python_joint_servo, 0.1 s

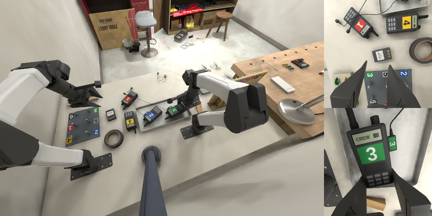R joints -1 -27 144 61 89 79, 210 -255 841, 5 2 -100, 98 18 5, 58. L joints 8 -4 103 73 75 80, 322 177 960, 9 -27 -96, -93 31 -18, 48. Camera -95 -22 1430, 49 -17 -85, -33 -94 0
right.servo_j([-0.014, -0.475, 2.508, 1.058, 1.550, 1.380])
right.gripper.move(0.058)
left.servo_j([0.141, -0.068, 1.805, 1.268, 1.316, 1.392])
left.gripper.move(0.048)

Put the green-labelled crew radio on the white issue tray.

right.servo_j([-0.024, -0.464, 2.545, 1.009, 1.550, 1.371])
right.gripper.move(0.048)
